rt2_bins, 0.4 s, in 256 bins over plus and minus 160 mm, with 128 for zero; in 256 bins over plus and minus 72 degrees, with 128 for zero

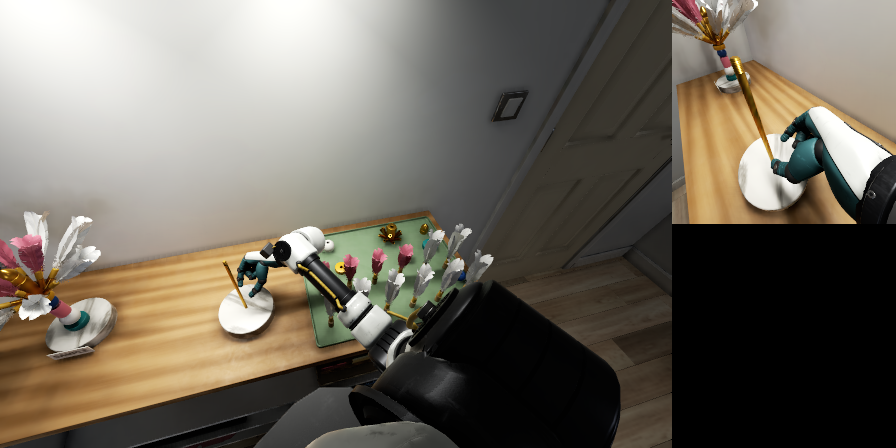R 493 -179 902, -4 64 -77, 100 6 -1, 18, tips 15 24 124, 15 70 125, 6 44 75, -10 40 66, -21 39 60. Base. Head -46 46. Camera 48 -62 1551, 49 -50 -72, -72 -70 0

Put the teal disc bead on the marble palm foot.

0 110 105 161 130 130 129 138 128 118 128 128 138 128 128 128 128 128 128 128 128 128 128 128 128 128 128 128
